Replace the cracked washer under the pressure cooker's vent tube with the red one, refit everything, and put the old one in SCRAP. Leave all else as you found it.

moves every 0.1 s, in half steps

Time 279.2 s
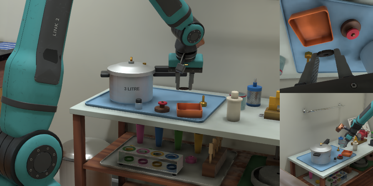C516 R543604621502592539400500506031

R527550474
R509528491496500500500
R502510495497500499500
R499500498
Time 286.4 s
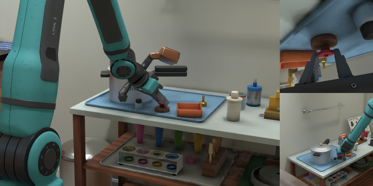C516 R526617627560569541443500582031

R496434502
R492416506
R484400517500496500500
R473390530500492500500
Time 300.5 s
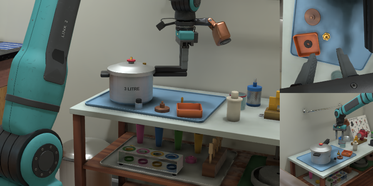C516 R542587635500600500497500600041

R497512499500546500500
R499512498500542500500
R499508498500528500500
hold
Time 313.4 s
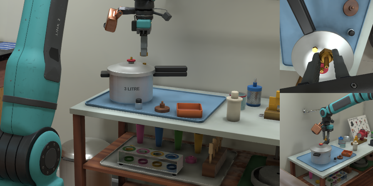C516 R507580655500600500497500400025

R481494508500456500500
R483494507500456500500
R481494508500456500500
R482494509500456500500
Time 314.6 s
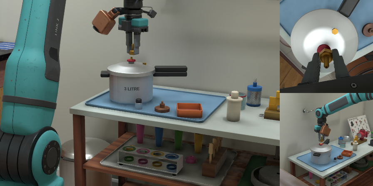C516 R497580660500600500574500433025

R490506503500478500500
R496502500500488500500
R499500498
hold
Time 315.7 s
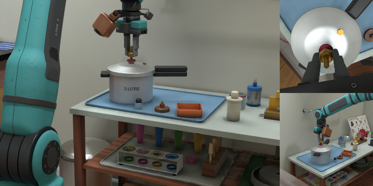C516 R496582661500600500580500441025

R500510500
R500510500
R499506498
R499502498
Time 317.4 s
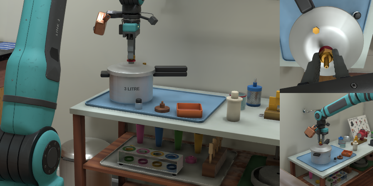C516 R496584661500600500477499403025

R500496500502568499500
R499496498502548499500
R497496499502542499500
R497496499502542499500
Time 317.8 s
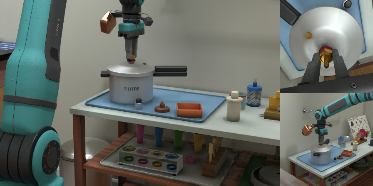C516 R496584661500600500447500415025

R497496499502548499500
R498496501502572499500
R498496501502600499500
R498496501502620499500
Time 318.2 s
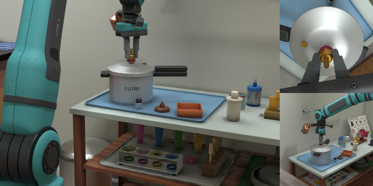C516 R496584661500600500412500452025

R498496501502628499500
R497496499502628499500
R497496499502624499500
R497496499500598500500
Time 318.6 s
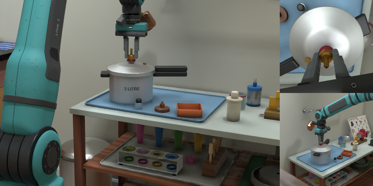C516 R496584661500600500405500530025

R498496501500568500500
R498496501500548500500
R497496499500542500500
R497496499500542500500
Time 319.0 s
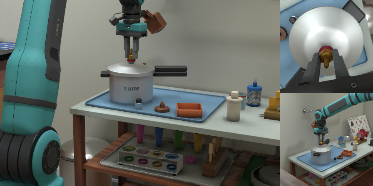C516 R496584661500600500420500560025

R497496499500548500500
R498496501500574500500
R498496501500602500500
R498496501500620500500
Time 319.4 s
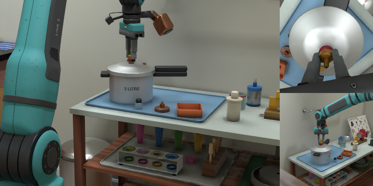C516 R496584661500600500460500592025

R498496501500626500500
R497496499500628500500
R497496499500628500500
R497496499500628500500
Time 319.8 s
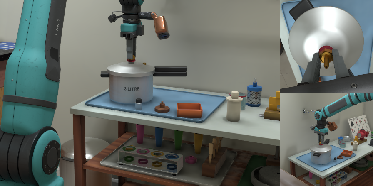C516 R496584661500600500540500592025

R497496499500628500500
R499496498500628500500
R500496500500628500500
R500496500500628500500
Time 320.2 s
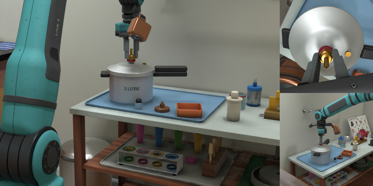C516 R496584661500600500594500533025

R497496499500620500500
R497496499502582499500
hold
hold
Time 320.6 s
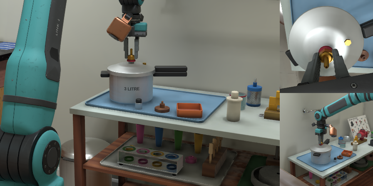C516 R496584661500600500599500487025

R499496498500500500500
hold
hold
R497498499500500500511
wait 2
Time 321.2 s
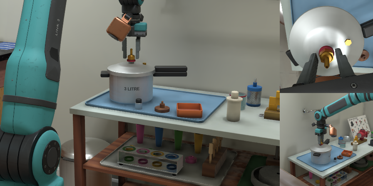C516 R495584661500600500599500487036

hold
R500496500502492499500
R500496500500456500500
R499498498500414500500
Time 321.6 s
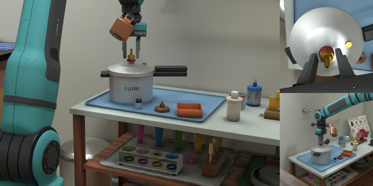C516 R496584661500600500600500503036

R499498498500384500500
R499498498500376500500
R499496498500374500500
R499498498499374498500
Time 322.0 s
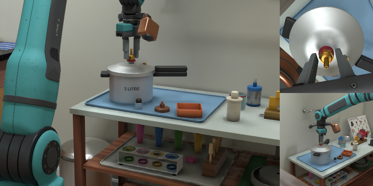C516 R496584661500600500568501573036

R499498498502376499500
R499498498502376499500
R499498498500376500500
R499498498499376498500
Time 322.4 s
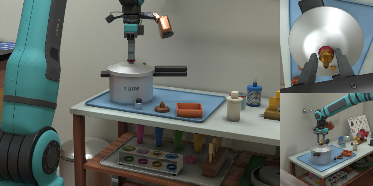C516 R496585661500600500494500600036

R499498498500376500500
R499496498502376499500
R499496498502374499500
R499496498502374499500
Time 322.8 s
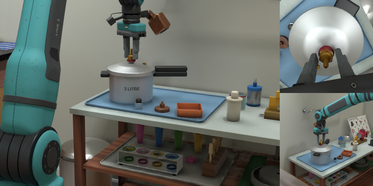C516 R496584661500600500424500565036

R499498498500376500500
R499498498500376500500
R499498498500376500500
R499498498500376500500
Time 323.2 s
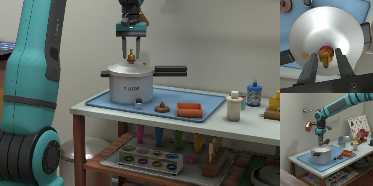C516 R496584661501600500400501490036

R499498498500376500500
R499498498500376500500
R500498500500374500500
R500498500498374501500
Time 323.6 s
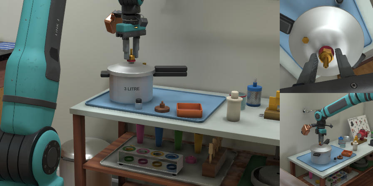C516 R496585661501600500438501421036

R500498500498376501500
R499498498498376501500
R499496498500376500500
R499496498500382500500
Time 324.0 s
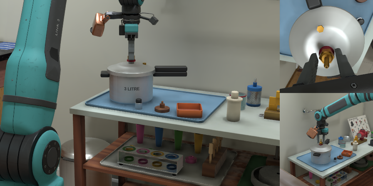C516 R496585661500600500513500401036

R499498498500420500500
R499498498
hold
R499496498500500500500
R499498498
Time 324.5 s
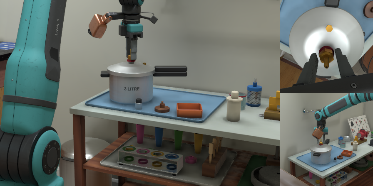C516 R496585661500600500538500408036

hold
hold
hold
R499496498500500500485
hold
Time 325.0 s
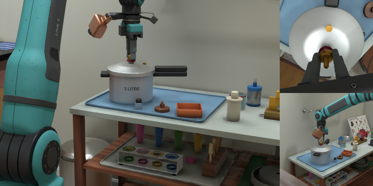C516 R496585661500600500538500408025

hold
hold
R499496498500524500500
R499496498500566500500
R497498499500604500500
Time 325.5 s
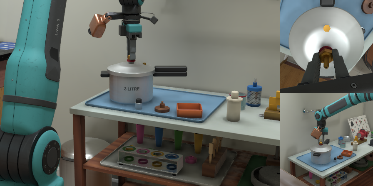C516 R496585661500600500523500403025

R497498499500622500500
R498498501500624500500
R498498501500624500500
R500498500500624500500
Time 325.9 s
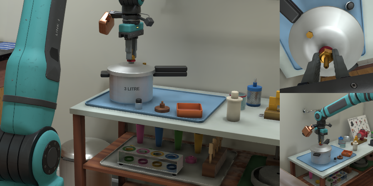C516 R496585661500600500447500415025

R500498500500624500500
R499498498502624499500
R497498499502626499500
R498498501502626499500
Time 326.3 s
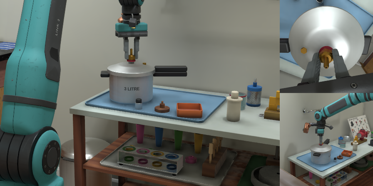C516 R496585661500600500402500480025

R498498501502624499500
R500498500502624499500
R500498500502624499500
R500498500502626499500
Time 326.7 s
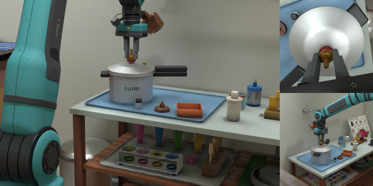C516 R496585661500600499417500556025

R500498500502624499500
R497498499502624499500
R497498499502624499500
R499498498502626499500
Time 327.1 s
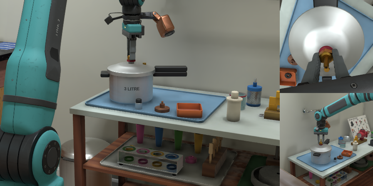C516 R496585661500600500483500599025

R500498500502626499500
R500498500502624499500
R499498498502624499500
R499498498502624499500
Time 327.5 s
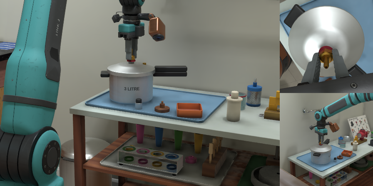C516 R496585661500600500559500580025

R497498499502626499500
R497498499500624500500
R497498499500624500500
R499496498500600500500
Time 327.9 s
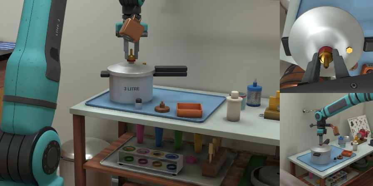C516 R496585661500600500599500513025

R499496498500558500500
hold
R499496498500504500500
hold
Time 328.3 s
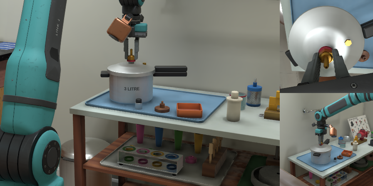C516 R496585661500600500599500487025

hold
R497496499500500500511
hold
hold
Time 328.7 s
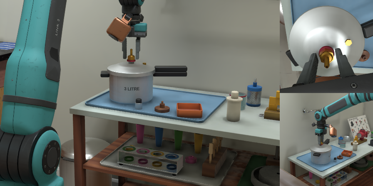C516 R495585661500600500599500487036

hold
R500498500500476500500
R500498500499434498500
R499498498499396498500
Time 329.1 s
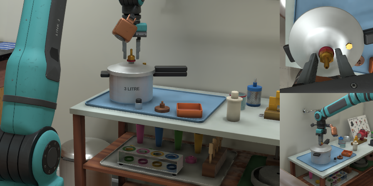C516 R496585661500600500599500512036

R499498498500378500500
R499498498500374500500
R499498498500374500500
R499498498502376499500
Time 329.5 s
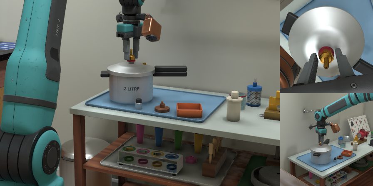C516 R496585661500600500560501580036

R499496498502376499500
R499496498502376499500
R499496498499374498500
R499498498499374498500
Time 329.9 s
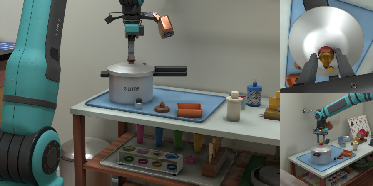C516 R496585661500600500484500599036

R499498498500376500500
R499498498500376500500
R499498498502376499500
R499498498502376499500
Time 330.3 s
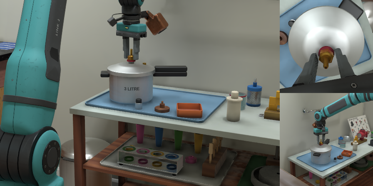C516 R496585661500600500418501557036

R499496498500376500500
R499496498500376500500
R500498500500374500500
R499498498500374500500
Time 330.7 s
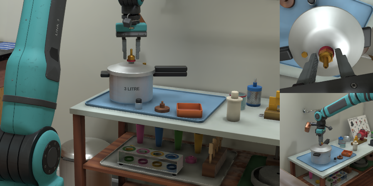C516 R496585661501600500402501480036

R499498498500376500500
R499498498498376501500
R500496500498376501500
R500498500498374501500
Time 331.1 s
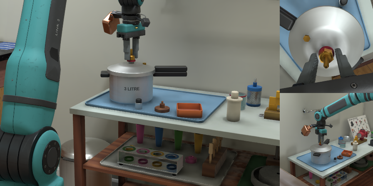C516 R496585661501600500446500416036

R499498498500376500500
R499498498500376500500
R499496498500376500500
R500496500498398501500
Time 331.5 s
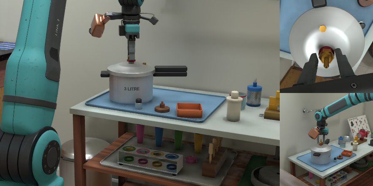C516 R496585661500600501523500403036

R499498498498442501500
hold
R499498498500498500500
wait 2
R499498498500500500485
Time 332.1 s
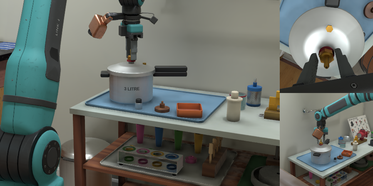C516 R496585661500600500539500408036

hold
hold
hold
R497496499500524500500
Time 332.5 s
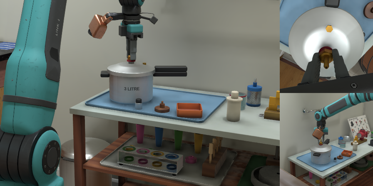C516 R496585661500600500539500408025

R497498499500566500500
R497498499500602500500
R497498499500618500500
R497498499500622500500
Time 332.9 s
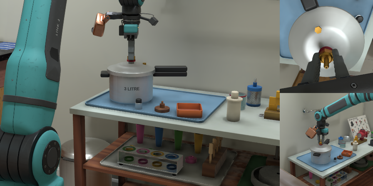C516 R496585661500600500486500401025

R497498499500622500500
R497498499500622500500
R497498499502622499500
R498498501502622499500
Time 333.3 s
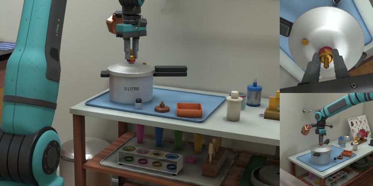C516 R496585661500600500420500440025

R498498501502622499500
R498498501502622499500
R498498501502622499500
R498498501502622499500
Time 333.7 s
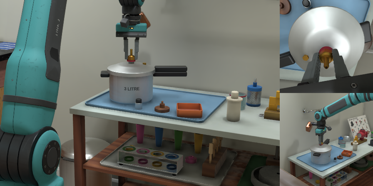C516 R496585661500600500401500514025

R498498501502622499500
R498498501502622499500
R498498501502622499500
R500498500502622499500
